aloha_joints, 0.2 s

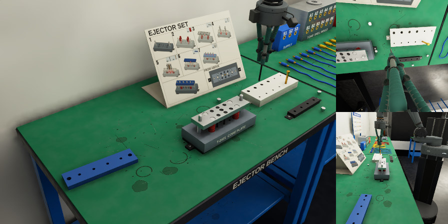R joints 53 17 22 96 -21 73 -69, 279 -468 198, -1 -1 -100, -35 -94 1, 11. Torso joints 761. Base. Camera 790 575 722, -13 -82 -56, -99 16 0
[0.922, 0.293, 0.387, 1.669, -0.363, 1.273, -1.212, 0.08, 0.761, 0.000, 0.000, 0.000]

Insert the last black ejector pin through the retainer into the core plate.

[0.836, 0.280, 0.331, 1.725, -0.363, 1.278, -1.116, 0.00, 0.761, 0.000, 0.000, 0.000]
